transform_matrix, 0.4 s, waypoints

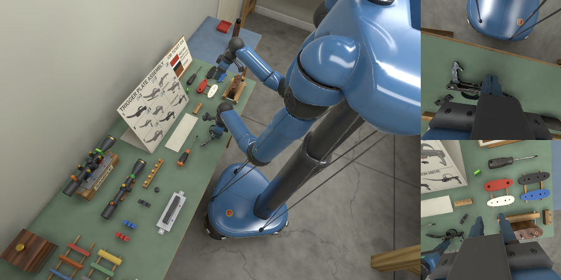R 454 -290 193, 26 0 -97, 0 -100 0, 36. L 324 -30 22, 1 0 -100, -5 100 0, 3. Base. Camera 185 736 1150, 12 -54 -84, -91 -39 12
right matrix: 0.965 0.000 0.261 0.454 0.001 -1.000 -0.001 -0.290 0.261 0.001 -0.965 0.193; gripper: 0.036
left matrix: -0.999 -0.049 0.007 0.324 -0.049 0.999 -0.001 -0.030 -0.007 -0.001 -1.000 0.022; gripper: 0.003
base: 0.000 0.000 0.000

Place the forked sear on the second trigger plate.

left matrix: -0.999 -0.050 0.008 0.325 -0.050 0.999 -0.001 -0.029 -0.008 -0.001 -1.000 0.020; gripper: 0.018
